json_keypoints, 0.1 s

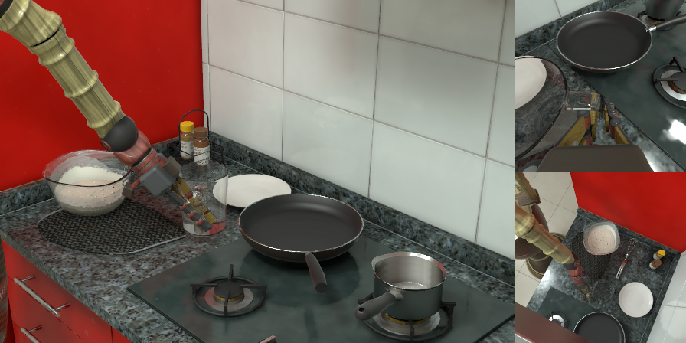R 570 292 56, 65 2 -76, 3 -100 0, 10. Camera 771 -1302 898, -5 91 -41, 100 5 0
{"arm": {"points": [491.9, 290.2, 147.8, 569.1, 307.4, 56.3, 569.9, 277.3, 56.3]}}

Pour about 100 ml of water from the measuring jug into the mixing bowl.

{"arm": {"points": [491.6, 289.5, 147.7, 569.0, 301.5, 56.3, 569.5, 281.5, 56.3]}}
